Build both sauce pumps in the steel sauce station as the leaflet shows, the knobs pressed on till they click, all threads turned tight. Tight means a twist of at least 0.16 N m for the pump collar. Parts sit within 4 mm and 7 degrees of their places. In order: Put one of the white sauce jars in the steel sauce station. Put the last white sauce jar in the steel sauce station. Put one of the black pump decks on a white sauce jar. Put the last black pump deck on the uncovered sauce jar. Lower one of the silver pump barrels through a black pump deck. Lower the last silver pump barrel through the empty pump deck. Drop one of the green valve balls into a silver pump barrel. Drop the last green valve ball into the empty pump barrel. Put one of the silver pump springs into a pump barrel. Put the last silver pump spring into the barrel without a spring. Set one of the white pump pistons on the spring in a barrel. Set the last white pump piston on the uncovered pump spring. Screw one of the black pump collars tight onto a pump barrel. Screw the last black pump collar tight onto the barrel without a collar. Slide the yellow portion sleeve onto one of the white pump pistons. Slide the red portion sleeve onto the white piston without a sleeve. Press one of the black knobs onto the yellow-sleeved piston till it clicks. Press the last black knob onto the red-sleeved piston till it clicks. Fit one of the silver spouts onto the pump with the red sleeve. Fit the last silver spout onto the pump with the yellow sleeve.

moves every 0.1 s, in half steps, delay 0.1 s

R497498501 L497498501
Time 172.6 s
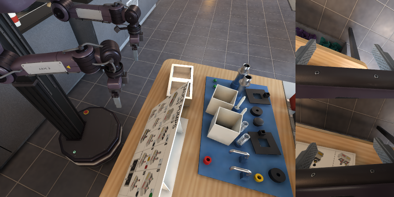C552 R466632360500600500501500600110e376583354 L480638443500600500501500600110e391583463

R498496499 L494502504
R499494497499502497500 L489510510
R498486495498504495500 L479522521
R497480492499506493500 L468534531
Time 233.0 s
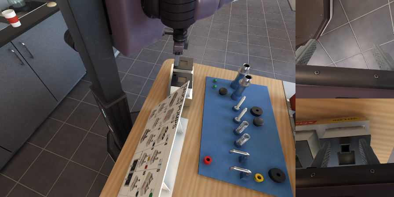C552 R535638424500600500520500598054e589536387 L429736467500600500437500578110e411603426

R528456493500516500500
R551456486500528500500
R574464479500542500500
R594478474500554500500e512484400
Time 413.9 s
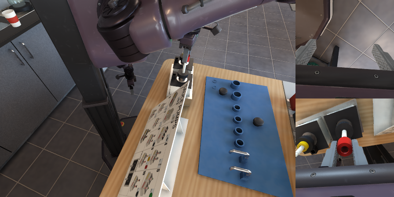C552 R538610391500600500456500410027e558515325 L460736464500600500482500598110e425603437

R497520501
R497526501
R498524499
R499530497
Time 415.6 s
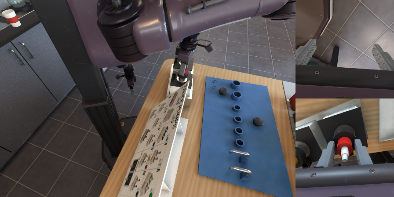C552 R538627391500600500456500410052e561525330 L460736464500600500482500598110e425603437

hold
hold
R498494499
R498488499
R505482494
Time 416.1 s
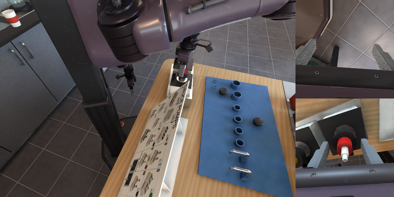C552 R538627391500600500456500410062e561524330 L460736464500600500482500598110e425603437

R518482486
R541492475
R564506466
R588524464
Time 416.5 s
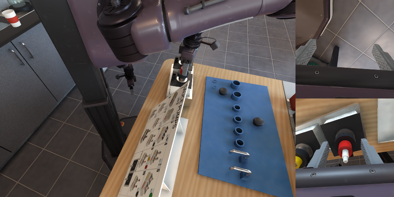C552 R545624388500600500456500410062e561523323 L460736464500600500482500598110e425603437

R606544468e501516474
R615564481
R616576497
R614586512
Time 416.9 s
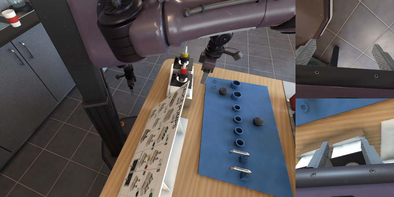C552 R568636383500600500456499410062e562530321 L461736464500600500482500598110e425603437

R612588526
R600578536e506560582
R584564542e495560586
R557544538e490560564
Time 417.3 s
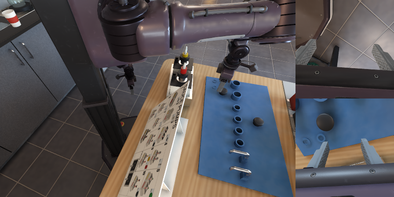C552 R590652388499600499456499410062e563540333 L461736464500600500482500598110e425603437

R532528526
R514512513
R505502504
hold
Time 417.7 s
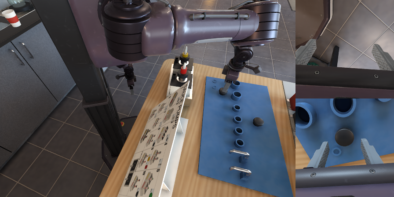C552 R599659394500600499456500410062e561549344 L460736464500600500482500598110e425603437

hold
R497516496
R497532496
R499540497
